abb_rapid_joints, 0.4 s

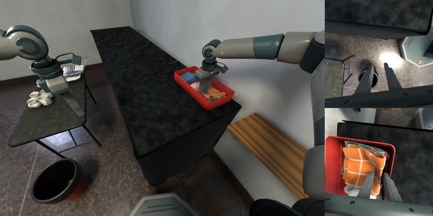R joints 108 39 -118 88 -81 77 23, 684 -319 66, 4 -11 -99, -37 92 -12, 30. L joints 129 54 -123 119 109 -80 4, 506 309 161, 0 0 -100, -80 -60 0, 34. Torso joints 546. Base. Head -6 46. Camera 136 -8 522, 69 -7 -72, -10 -100 0
T_ROB_R: MoveAbsJ [108.4,39.4,-118.4,87.6,-81.4,77.0,22.5], vmax, fine, tool0;
T_ROB_R: g_MoveTo 30.0;
T_ROB_L: MoveAbsJ [129.0,54.3,-122.6,119.2,109.1,-80.2,3.6], vmax, fine, tool0;
T_ROB_L: g_MoveTo 33.7;
Set_torso [545.5];
Set_base [0.0,0.0,0.0];
Set_head [-5.7,45.8];

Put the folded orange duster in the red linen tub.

T_ROB_R: MoveAbsJ [111.4,40.1,-117.6,85.2,-77.1,79.7,18.5], vmax, fine, tool0;
T_ROB_R: g_MoveTo 29.9;
Set_base [0.0,-0.1,0.0];
